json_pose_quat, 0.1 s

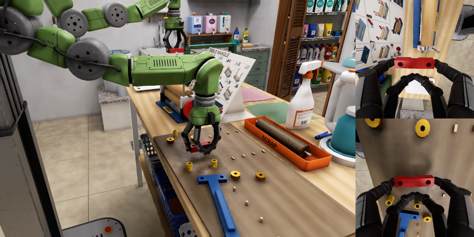R 472 -291 47, 1 0 -100, 100 -4 1, 74, tips 18 -46 146, 18 44 147, -18 5 147, -18 -5 147. L 605 286 275, 0 0 -100, -100 -3 0, 74, tips 18 44 146, 18 -46 147, -18 -5 147, -18 5 147. Base. Camera 147 -877 443, 34 85 -40, 93 -38 -1
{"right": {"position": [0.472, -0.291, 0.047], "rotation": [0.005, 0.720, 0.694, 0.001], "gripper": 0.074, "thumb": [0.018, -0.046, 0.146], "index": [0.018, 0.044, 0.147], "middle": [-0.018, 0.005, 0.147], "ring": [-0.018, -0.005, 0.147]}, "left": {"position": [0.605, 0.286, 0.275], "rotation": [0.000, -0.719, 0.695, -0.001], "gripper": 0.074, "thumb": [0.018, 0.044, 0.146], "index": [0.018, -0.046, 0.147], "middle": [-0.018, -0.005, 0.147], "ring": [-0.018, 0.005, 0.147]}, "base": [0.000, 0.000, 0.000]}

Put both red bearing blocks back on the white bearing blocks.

{"right": {"position": [0.479, -0.265, 0.078], "rotation": [0.004, 0.717, 0.697, 0.001], "gripper": 0.059, "thumb": [0.018, -0.025, 0.144], "index": [0.018, 0.013, 0.141], "middle": [-0.018, -0.022, 0.131], "ring": [-0.018, 0.023, 0.131]}, "left": {"position": [0.576, 0.283, 0.242], "rotation": [-0.002, -0.719, 0.695, -0.001], "gripper": 0.059, "thumb": [0.018, 0.024, 0.143], "index": [0.018, -0.016, 0.142], "middle": [-0.018, 0.024, 0.131], "ring": [-0.018, -0.023, 0.131]}}
